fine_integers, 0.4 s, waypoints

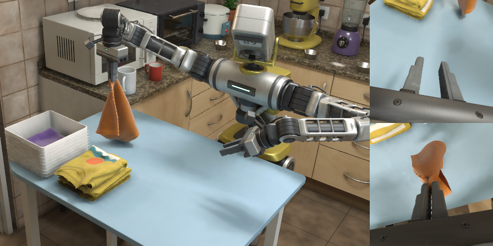R 426 -336 281, 0 -1 -100, -6 -100 1, 4. L 406 137 175, 20 -81 -55, -97 -26 3, 26. Base. Camera 1507 774 906, -72 -52 -46, -61 79 6
42603,-33592,28134,31327,-944,-62,393,40570,13695,17515,18652,-14109,9833,2555,0,0,0

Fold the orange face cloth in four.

42959,-30786,30134,31175,3737,-29,365,40621,12976,17315,18362,-14028,10001,2555,-33,31,10
